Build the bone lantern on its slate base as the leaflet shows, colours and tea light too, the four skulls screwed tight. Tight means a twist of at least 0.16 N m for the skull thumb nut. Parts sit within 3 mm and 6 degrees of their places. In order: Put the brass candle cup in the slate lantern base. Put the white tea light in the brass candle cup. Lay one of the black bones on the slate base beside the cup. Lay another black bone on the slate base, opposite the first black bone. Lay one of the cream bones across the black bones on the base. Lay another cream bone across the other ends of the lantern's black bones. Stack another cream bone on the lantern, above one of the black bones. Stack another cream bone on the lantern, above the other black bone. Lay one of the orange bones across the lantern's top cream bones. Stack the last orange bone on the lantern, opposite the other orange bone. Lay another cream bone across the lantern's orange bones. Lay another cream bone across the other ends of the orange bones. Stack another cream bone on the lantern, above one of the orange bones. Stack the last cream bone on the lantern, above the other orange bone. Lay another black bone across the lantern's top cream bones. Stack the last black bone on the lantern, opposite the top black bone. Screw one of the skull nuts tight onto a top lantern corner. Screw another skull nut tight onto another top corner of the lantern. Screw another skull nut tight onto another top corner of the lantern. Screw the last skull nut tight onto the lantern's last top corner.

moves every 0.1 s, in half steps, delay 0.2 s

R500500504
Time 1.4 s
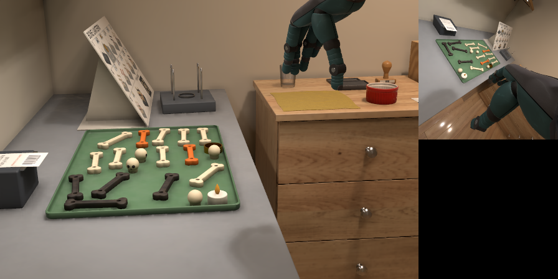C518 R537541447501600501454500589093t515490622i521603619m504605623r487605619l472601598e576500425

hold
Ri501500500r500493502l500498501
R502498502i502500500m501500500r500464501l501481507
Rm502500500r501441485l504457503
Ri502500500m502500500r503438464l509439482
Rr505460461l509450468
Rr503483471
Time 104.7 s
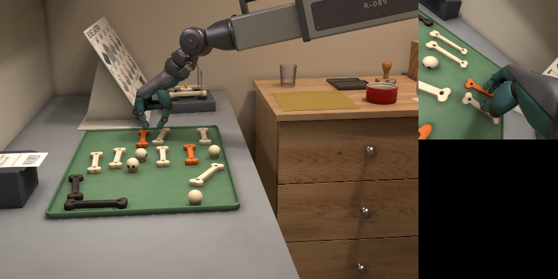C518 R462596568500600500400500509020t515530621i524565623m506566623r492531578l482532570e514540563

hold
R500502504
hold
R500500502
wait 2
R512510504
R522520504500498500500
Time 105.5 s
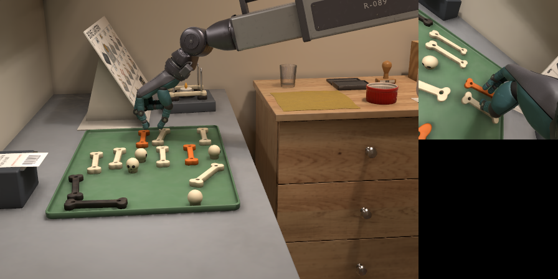C518 R462597569500600500400500509020t515530621i524565623m506566623r492531578l482532570e514540563

R520524504
R512524504
R506526502
R502522502
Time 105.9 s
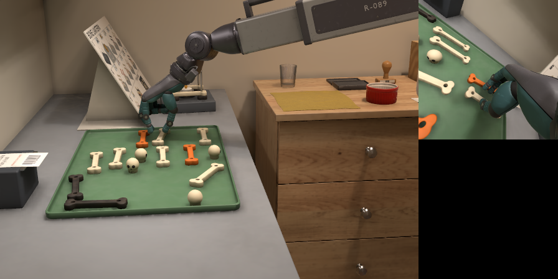C518 R466601569500600500400500508020t515530621i524565623m506566623r492531578l482532570e517544564

R500512502
hold
hold
Rt500502501i499498500m500497500
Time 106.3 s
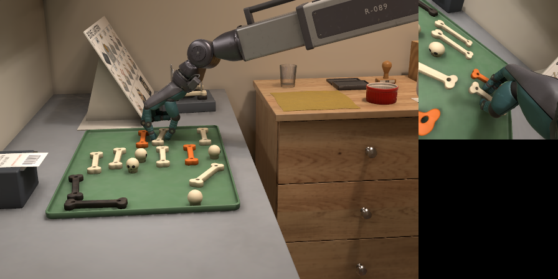C518 R466604569500600500400500508020t515530621i524565623m506566623r492531578l482532570e517546564

Rt500503501i499496500m500495500
Rt500504501i500496500
Rt500505500i500496499m500495500
Rt500505500i500496499m500495500
Rt500505500m500495500
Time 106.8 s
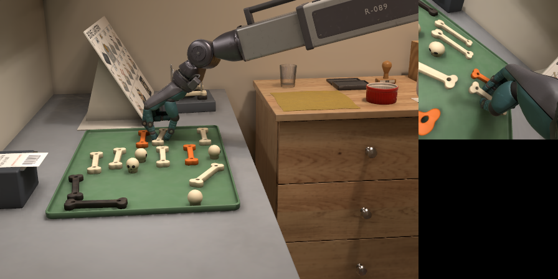C518 R466604569500600500400500508013t515533622i524562623m506562623r492531578l482532570e517546564

Rt500502499i500503501m500499500
Rt500507497i500501500m500497498r500500498l501500499
Rt501512495i499498500m500495497r500499496l501499496
R498502500498500500500t501511496m500494497l502499496
